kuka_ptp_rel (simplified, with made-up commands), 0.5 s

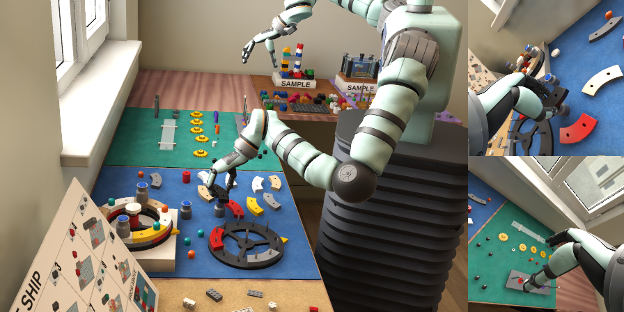R joints 97 60 -83 127 -148 95 -115, 447 -108 1055, 0 0 -100, 100 0 0, 81, tips 13 -10 103, 18 89 104, 3 90 105. L joints 14 42 -25 115 43 -114 117, 428 323 822, 1 0 -100, -71 -70 -1, 22, tips 12 -23 104, 18 -56 105, 3 -57 105. Torso joints 282. Base. Camera 161 1348 1428, 21 -88 -43, -96 -26 8

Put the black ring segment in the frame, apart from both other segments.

R: PTP_REL {A1 -0.03, A2 -0.02, A3 -0.01, A4 -0.05, A5 -0.01, A6 -0.04, A7 -0.01}
L: PTP_REL {A1 -11.92, A2 -8.25, A3 8.82, A4 8.51, A5 0.42, A6 -19.22, A7 16.74}
L: GRIP(6.7)
